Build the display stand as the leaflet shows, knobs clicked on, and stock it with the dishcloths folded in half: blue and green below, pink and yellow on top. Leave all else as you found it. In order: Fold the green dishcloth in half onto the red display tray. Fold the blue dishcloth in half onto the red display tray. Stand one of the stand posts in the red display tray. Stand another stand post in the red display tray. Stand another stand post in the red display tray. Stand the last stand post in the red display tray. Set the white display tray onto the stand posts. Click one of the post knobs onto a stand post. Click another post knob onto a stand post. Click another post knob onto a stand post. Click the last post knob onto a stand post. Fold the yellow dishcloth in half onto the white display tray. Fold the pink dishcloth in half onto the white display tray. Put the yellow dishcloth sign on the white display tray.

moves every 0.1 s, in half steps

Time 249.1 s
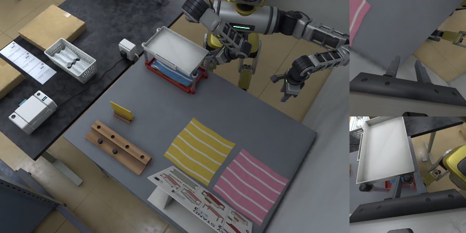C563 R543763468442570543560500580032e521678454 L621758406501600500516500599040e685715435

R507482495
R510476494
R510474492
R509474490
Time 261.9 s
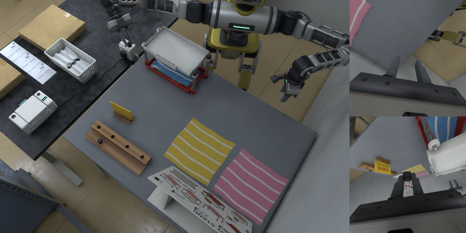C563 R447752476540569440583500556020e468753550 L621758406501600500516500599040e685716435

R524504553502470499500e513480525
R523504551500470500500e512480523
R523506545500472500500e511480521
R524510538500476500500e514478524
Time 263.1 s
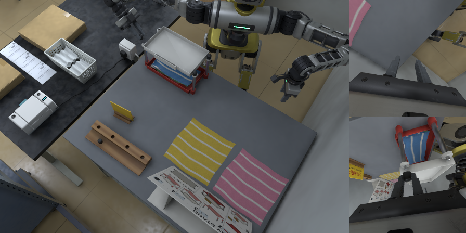C563 R459757491558569457559500580020e476742562 L621758406501600500516500599040e685716435

hold
hold
R503500497
R508502492e505490507
R511504489e506484508
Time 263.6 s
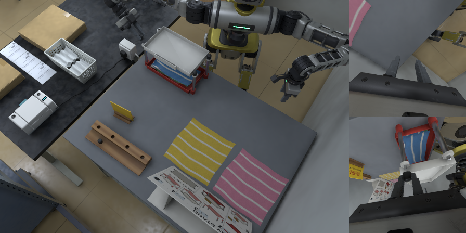C563 R460757490558570458559500581020e476741562 L621758406501600500516500599040e685715435

R512504488e505488507
R512504488e501492502
R511506491
hold
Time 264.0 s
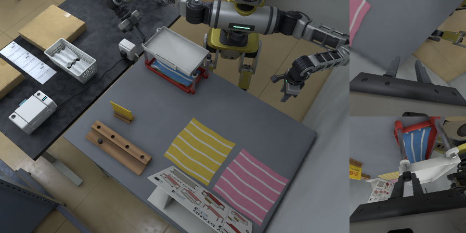C563 R462758488558570458559500581020e477739563 L621758406501600500516500599040e685716435

hold
hold
hold
R499502498
R499504498
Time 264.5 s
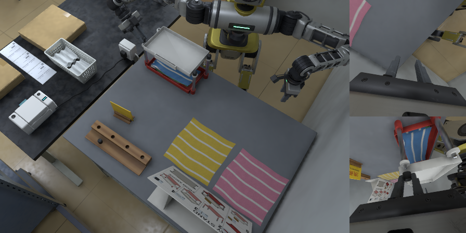C563 R462759488558570458559500580020e477740563 L621758406501600500516500599040e685716435

R500506500
R500504500
R500504500
R500504500
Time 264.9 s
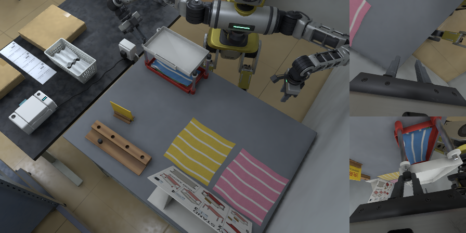C563 R462760488558570458559500581020e477740563 L621758406501600500516500599040e685716435

R500504500
R500504500
R500506500
hold
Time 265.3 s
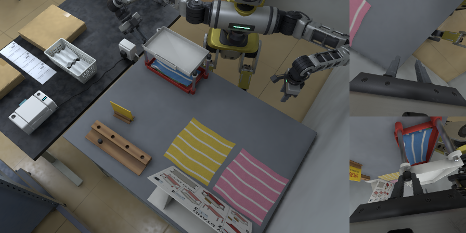C563 R462761488558570458559500580020e477740563 L621758406501600500516500599040e685716435

R500504500
R500504500
R500504500
R500504500
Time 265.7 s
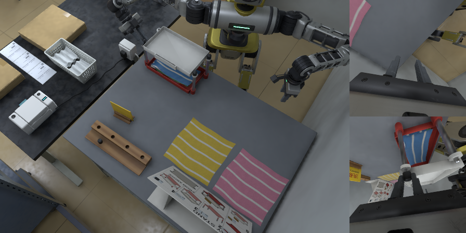C563 R462762488558570458559500580020e477740563 L621758406501600500516500599040e685716435

R500506500
hold
R500504500
R500504500
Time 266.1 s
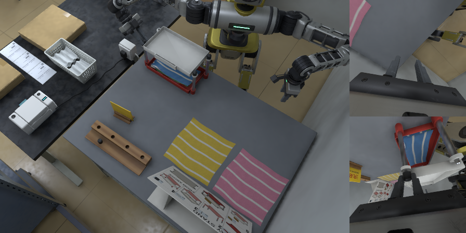C563 R462763488558570458559500581020e478740563 L621758406501600500516500599040e685716435

R500506500
hold
R500504500
R500504500
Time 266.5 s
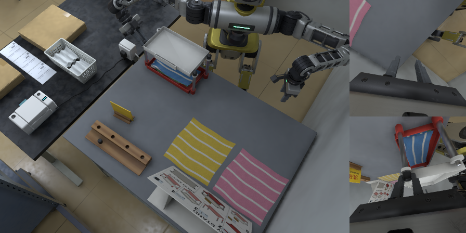C563 R462764488558570458559500580020e478740564 L621758406501600500516500599040e685716435

R500504500
R500506500
R500508500
R500500500500500500500
hold
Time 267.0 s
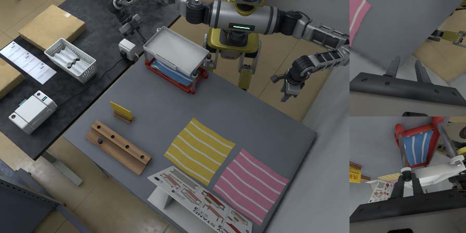C563 R462764488558569457559500580020e478741564 L621758406501600500516500599040e685716435

hold
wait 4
R500504500
R500510500
R500514500
